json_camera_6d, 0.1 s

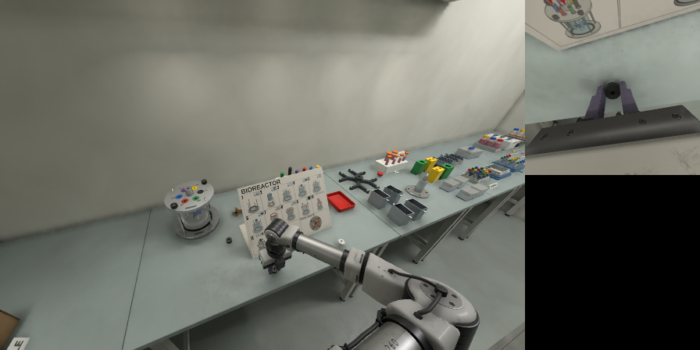R 46 365 682, -1 83 56, 92 -21 32, 25. Base. Camera 700, 0 -83 -56
{"arm": {"position": [0.046, 0.365, 0.682], "rotation": [-0.387, -0.517, 0.764, 0.922, -0.211, 0.325], "gripper": 0.025}, "base": [0.000, 0.000, 0.000]}

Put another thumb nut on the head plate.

{"arm": {"position": [0.046, 0.362, 0.680], "rotation": [-0.387, -0.517, 0.764, 0.922, -0.210, 0.325], "gripper": 0.000}, "base": [0.000, 0.000, 0.000]}
